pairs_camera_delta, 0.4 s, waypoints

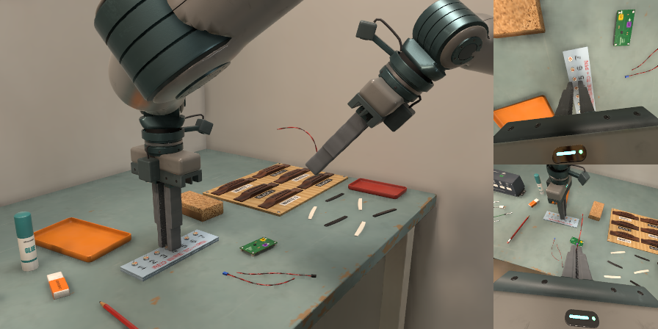R 111 -1 699, -58 65 50, 49 -21 85, 2. L -137 135 786, 1 96 27, 77 17 -61, 14. Camera 1167, -1 -96 -28

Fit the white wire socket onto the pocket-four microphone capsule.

R: position x=+0 y=+1 z=-1 rotation rx=+0.5 ry=+0.0 rz=-0.3 grip=-2 | L: position x=+0 y=+0 z=+0 rotation rx=+0.1 ry=-0.7 rz=+0.0 grip=-8
